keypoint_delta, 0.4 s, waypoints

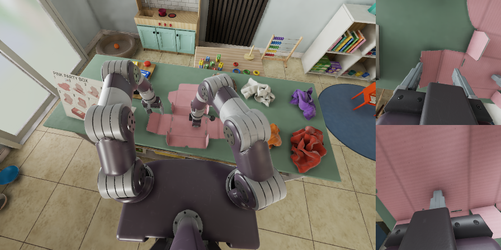R 53 828 440, 0 100 1, 10 -1 99, 0. L -198 763 500, 7 100 -1, 99 -7 -9, 76. Base. Head 3 62. Camera 843, 0 88 47, 100 0 0

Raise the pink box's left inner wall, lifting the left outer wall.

R501511500499501498499501498 L479548502501499501501499500 B500500500
